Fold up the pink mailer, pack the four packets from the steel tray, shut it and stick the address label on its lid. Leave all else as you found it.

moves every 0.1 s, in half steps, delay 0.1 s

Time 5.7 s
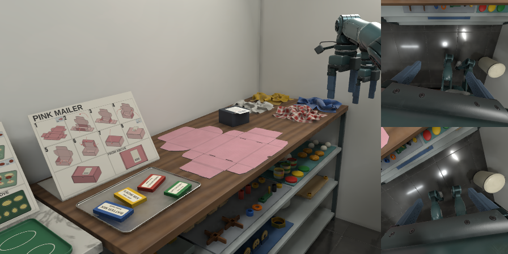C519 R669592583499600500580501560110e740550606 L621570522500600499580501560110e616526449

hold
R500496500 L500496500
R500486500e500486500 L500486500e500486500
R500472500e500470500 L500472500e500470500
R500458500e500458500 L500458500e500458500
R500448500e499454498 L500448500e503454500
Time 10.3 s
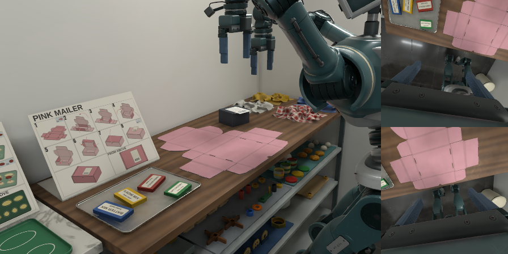C519 R567558581500600500564500577110e631517619 L534537510500600499564501577110e546493438

hold
hold
E499502
E491517
E478541
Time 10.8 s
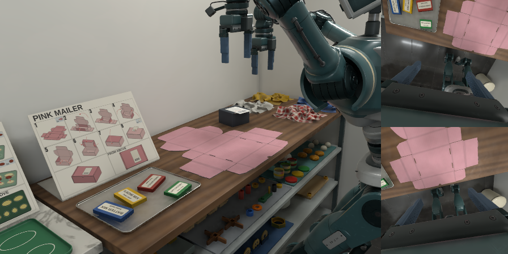C519 R567558581499600500564501577110e631517619 L535537510500600499564501577110e546493438

E467561
E467562
hold
hold
hold
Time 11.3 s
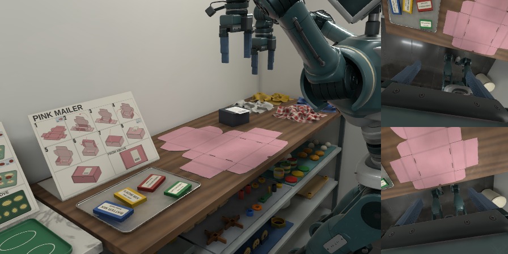C519 R567558581499600500564501577110e631517619 L535537510500600499564501577110e546492438

hold
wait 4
L500500500502498499500
L501500502505492497500
L502500503510486494500
L503502505514478489500e506506482
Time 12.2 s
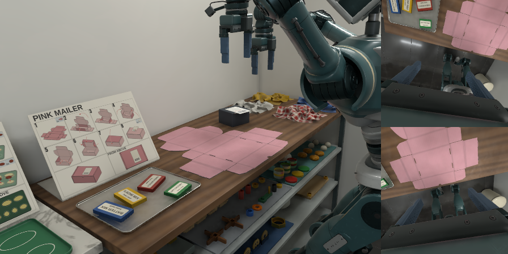C519 R567558581499600500564501577110e631517619 L535537510501600501563499578110e546493437

L503500505519472486500
L505498508522464482500e509512469
L505496511526458477500e509518466
L502492515530450469500e509522461
L502486518533444463500e506530456
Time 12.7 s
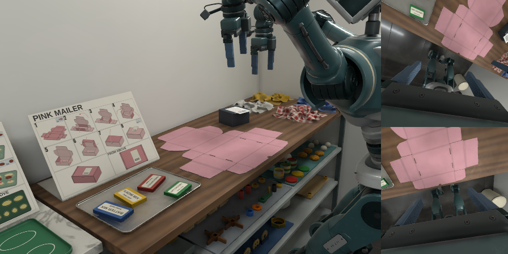C519 R567558581499600500564501577110e631517619 L536537512512597519538477590110e548496430

L499478522535440455500e508534455
L496472524537438446500e508540455
L490464525539434438500e505546455
L483456525538434429500e502552454
L475450525539434419500e500558458
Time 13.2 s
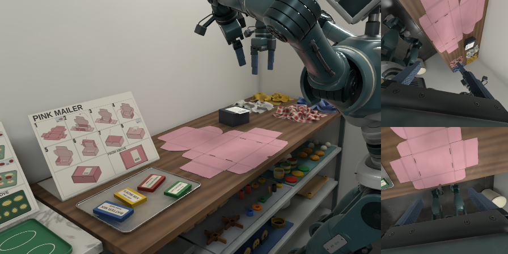C519 R567558581499600500564501577110e631517619 L536531518529575560471447580110e550505419

L464444522541436406500e497564462
L454442517541440395500
L442442513539446384500
L431450510538452375500
L423460508535462367500e480578487
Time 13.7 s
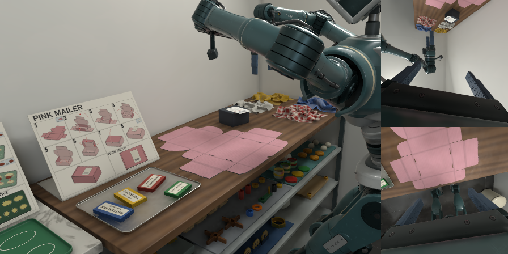C519 R567558581499600500564501577110e631517619 L526516524527521594405488530110e548522409

L418478508535472363500e473580498
L414496513533480357500e469578507
L416518524530488352500e465572515
L426540537526496352500e462564526
L437562551523502351500e457558534
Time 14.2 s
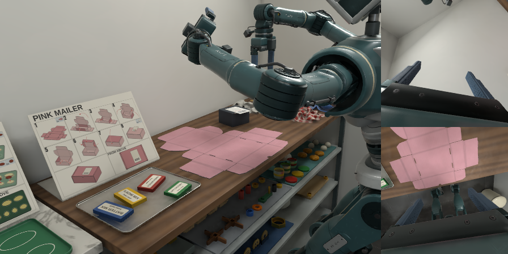C519 R567558581499600500564501577110e631517619 L505512527497476597453586520110e542541410

L456582565517506353500
L480596578510510357500
L504608587502510362500e455528556
L527626589491508364500e458518557
L543638581480502373500e460506558
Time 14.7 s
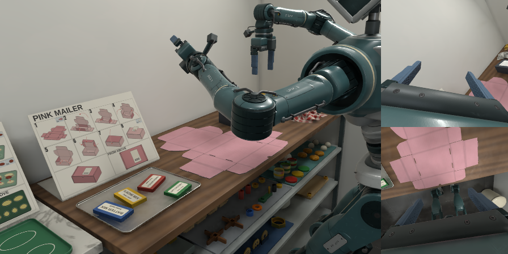C519 R567558581499600500564500577110e631517619 L497533545474487596571565528110e531554421

L553652563467494386500e465500557
L555662539453488402500e469492552
L554662511445484419500e475488546
L552654484440480434500e479486539
L553642465437478445500e481484542
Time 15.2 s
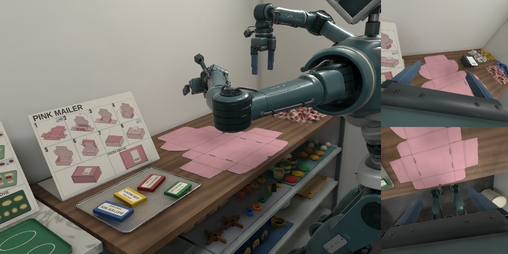C519 R567558581499600500564501577110e631517619 L509572559480543588595487528110e522554435

L553622448439480455500e485482533
L551606438439480463500e486480535
L547588431441480469500e487480532
L540572428445480475500e488480531
L533558428449482482500e490482525
